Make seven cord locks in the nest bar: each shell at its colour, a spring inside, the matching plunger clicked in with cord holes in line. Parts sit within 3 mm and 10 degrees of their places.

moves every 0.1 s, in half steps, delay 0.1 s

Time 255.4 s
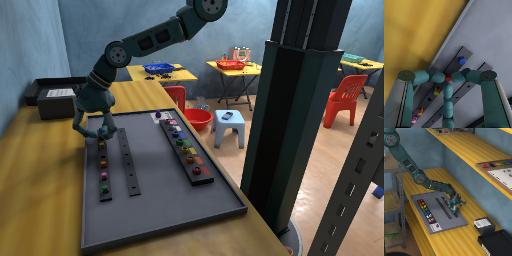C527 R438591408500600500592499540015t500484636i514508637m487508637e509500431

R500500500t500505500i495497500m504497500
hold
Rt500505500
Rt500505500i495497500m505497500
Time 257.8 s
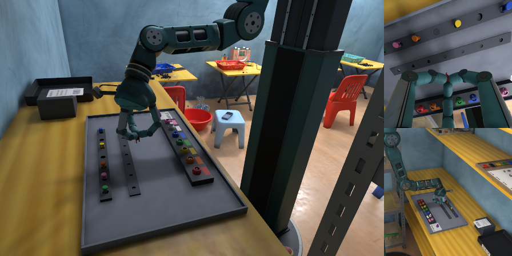C527 R473582391499600500534500594006t500488637i509505637m490506637e538512437

R600502452499432498500
R598502452499434498500
R592500454499438498500
R581500460499446498500
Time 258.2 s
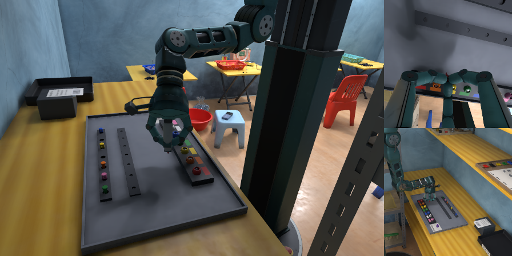C527 R494582381499600500485500599006t500488637i509505637m490506637e544513438

R563502468499458498500
R545502478499470498500
R527500487499482498500
R511500494499492498500
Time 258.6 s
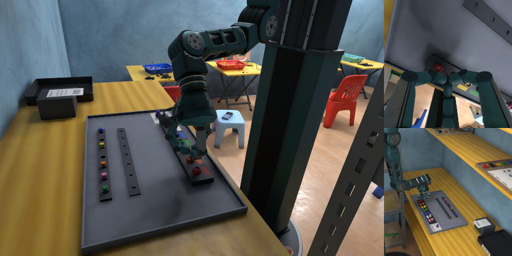C527 R505582376500600500462500592006t500488637i509505637m490506637e545513437

hold
R500500500
hold
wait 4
R501500497500494500500
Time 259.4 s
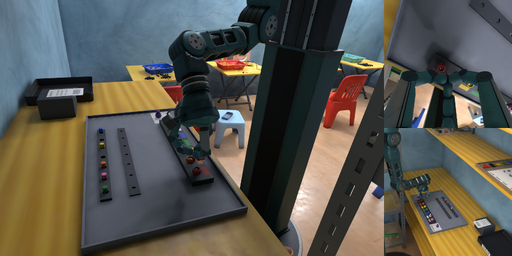C527 R505582376500600500461500592006t500488637i509505637m490506637e545513437

R504502492500488500500
R506504485500482500500
R508504480500478500500
R508506485500480500500
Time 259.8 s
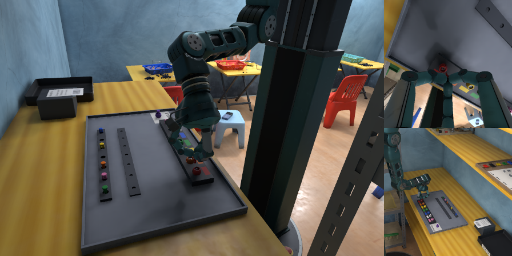C527 R506583374500600500452500588006t500488637i509505637m490506637e543512435

R505508490500486500500
R503508495
R502506499
R500506500
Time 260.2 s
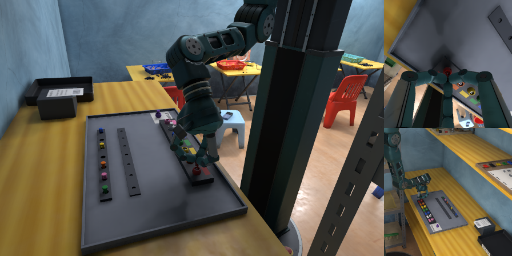C527 R507584372500600500444500583006t500488637i509505637m490506637e542512433

R500508500
R498508501
R498508501
R500506500
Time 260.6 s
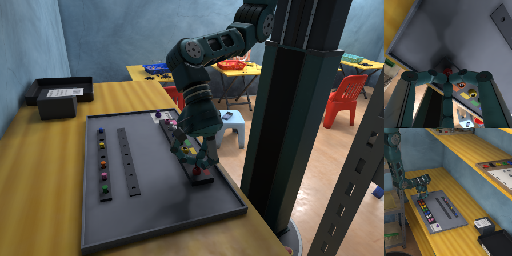C527 R507586372500600500445500583006t500488637i509505637m490506637e542512433

R500504500
hold
R500502500
hold
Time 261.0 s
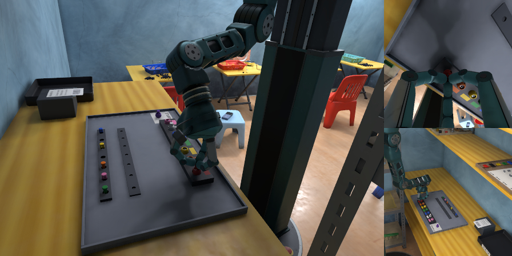C527 R507587372500600500445500583006t500488637i509505637m490506637e541512433

R500500500
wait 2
R500502500
R500504500
R500504500
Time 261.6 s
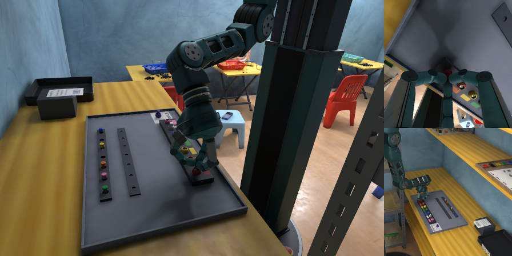C527 R507587372500600500445500583006t500488637i509505637m490506637e541512433

R501506502
R501510502
R501516504
R504520505
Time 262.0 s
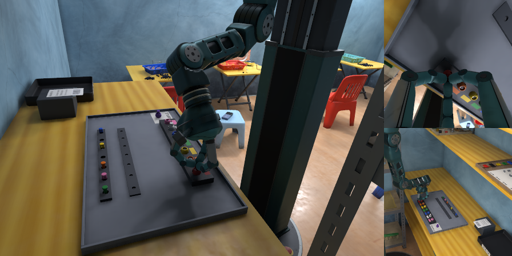C527 R507588372500600499445501583006t500488636i509505637m490506636e541512432

R504522507
R504524507
hold
R504524505
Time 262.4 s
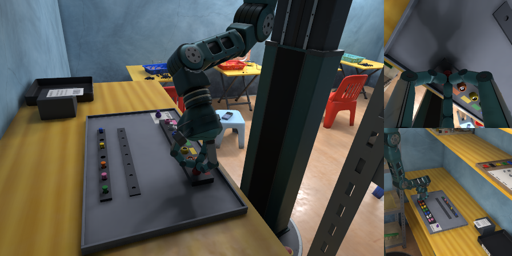C527 R507588372499600498445501583006t500488636i509505636m490506636e541512433

hold
R503516503
R503510503
R501504502
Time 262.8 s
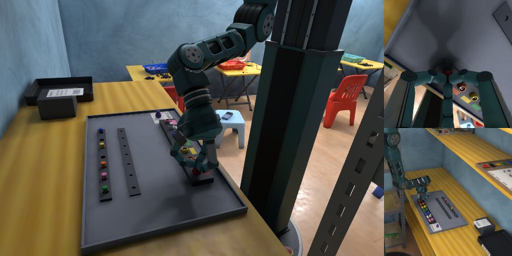C527 R507588372499600499445501583006t500488635i509505636m490506636e541512433

R500500500
R500498500
R500498500
R500498500
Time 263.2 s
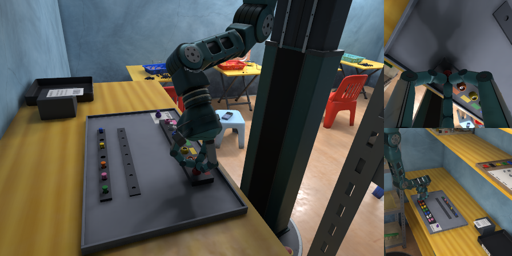C527 R507588372500600500445500583006t500488636i509505636m490506636e541512433

hold
hold
hold
Rt500510493i487492489m513492489
Rt500500499i499500500m501500500
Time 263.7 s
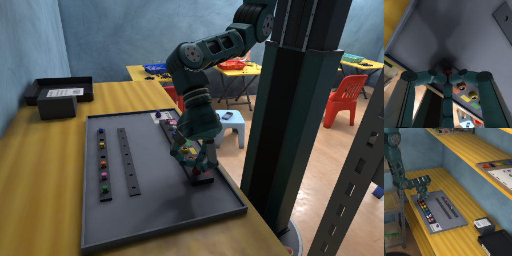C527 R507588372500600500445500583006t500488636i509505637m490506636e541512433

Rt500499500i501500500m499500500
Rt500498500i502501500m498501500
Rt500497500i503501500m498501500
Ri504502500m497502500
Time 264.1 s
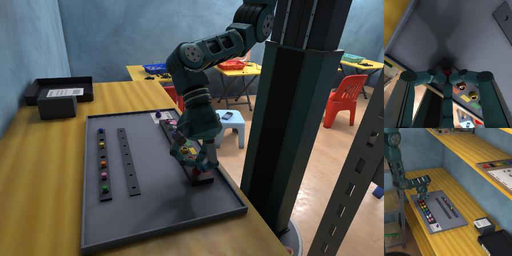C527 R507588372500600500445500583009t500486636i511506637m489506636e541512433

hold
hold
R500496500t500497501i503502500m497502500
R496486501
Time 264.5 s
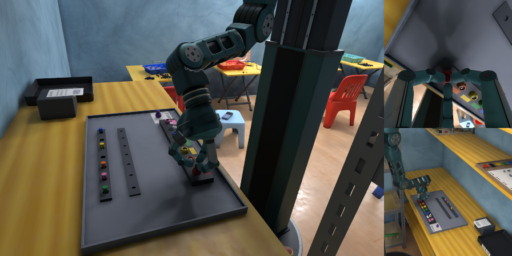C527 R507587372500600500445500583014t500484636i514508637m486508636e541512433

R482474502500508500500
R461464503500518500500t500499500
R432468504500528500500
R405482507500540500500
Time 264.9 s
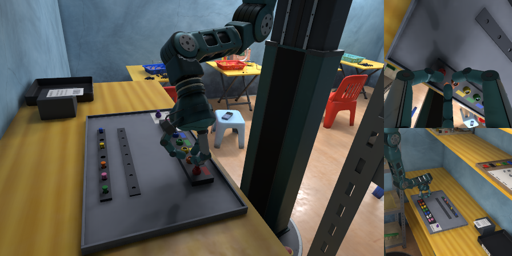C527 R499581373500600499455500589019t500482637i516509637m484509636e539511432

R386494507500548500500
R376500508500552500500
R374500509500554500500
R377500510501554502500
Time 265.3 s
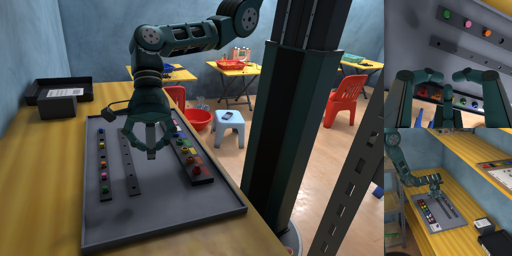C527 R473580374501600499492501600019t500482637i516509637m484509636e525507427

R389500510503548501500
R406500508501540502500
R432498504501528502500
R463500502501516502500
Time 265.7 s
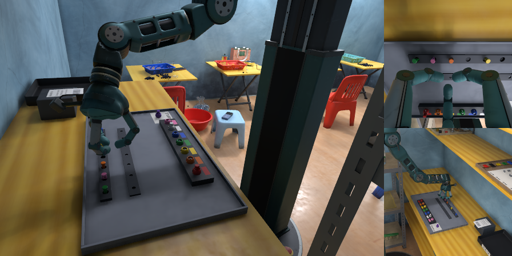C527 R453580376501600500522500598019t500482637i516509637m484509636e511499422

R485500501
R498500501501502502500
hold
R502500499
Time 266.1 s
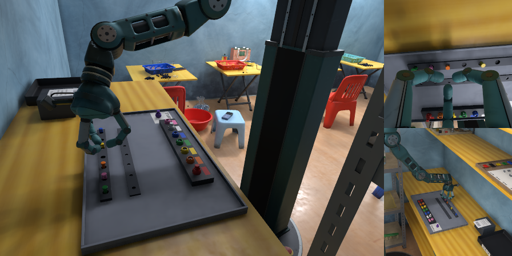C527 R451580376500600500525500597019t500482637i516509637m484509636e510499422

hold
R499504498
R500518500e498516501
R500532500e501534502
R500538500e501544502
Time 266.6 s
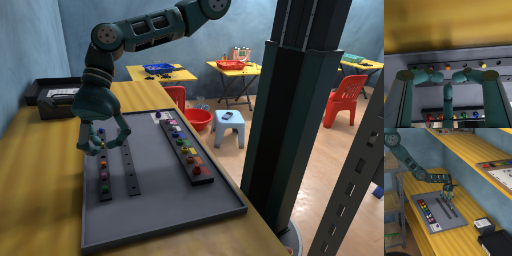C527 R451583376500600500525500597019t500482637i516509637m484509636e509502421

R498530501e501536502
R500516500e501520502
hold
hold
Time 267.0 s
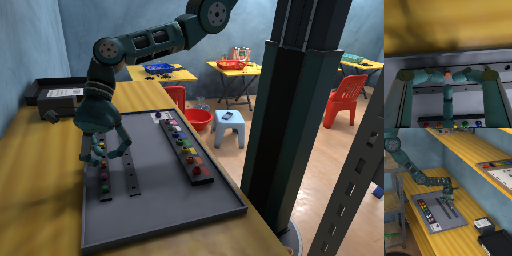C527 R451588376500600500525500597019t500482637i516509637m484509636e510507422

hold
hold
R497502499t500502500i498499500m501499500
R496504499t500501499i498499499m501499499
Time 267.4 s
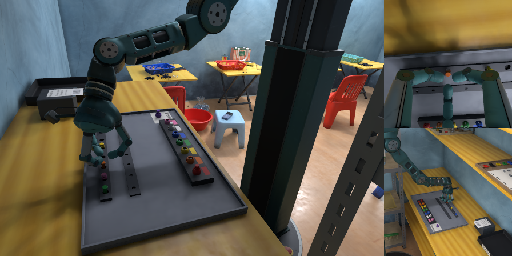C527 R451588376500600500525500597019t500482637i516509637m484509636e509506421

R498510501t500501499
R500516500
R500514500t500501500m501499500
R500510500
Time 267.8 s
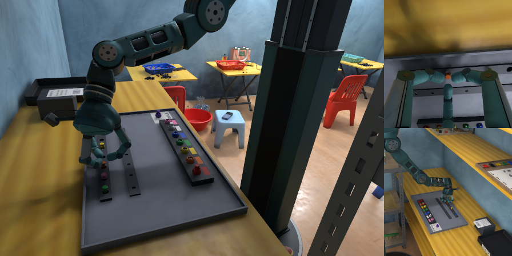C527 R450591376500600500525500597016t500483636i514508636m485508636e508505420

hold
hold
Rt500500501i500500501m500500501
R500500500t500504501i496498501m504498501
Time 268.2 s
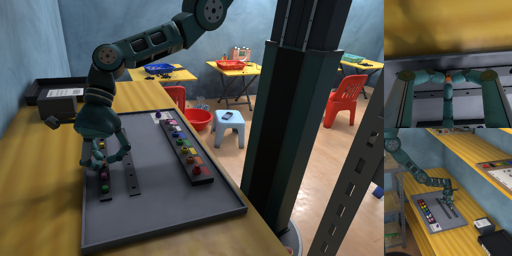C527 R450591376500600500525500597015t500484636i514508636m486508636e507505420

hold
Rt500505500i496497500m504497500
Rt500505500i495497500m505497500
Rt500505500i495497500m505497500
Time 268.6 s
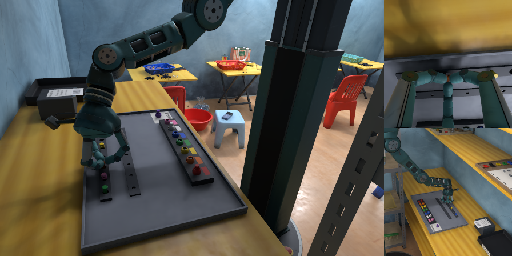C527 R450591376500600500525500597006t500489637i510506637m490506637e507505420

Rt500500499i498499498m502499498
Rt500500498
hold
hold
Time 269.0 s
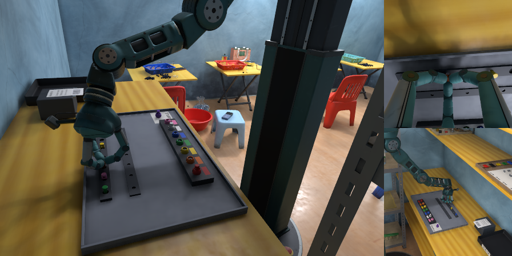C527 R450591376500600500525500597006t500488637i510506637m490506637e507505420

hold
hold
hold
R500498500t500506496i493496495m507496495
R500494500t500512492i485491488m515491488
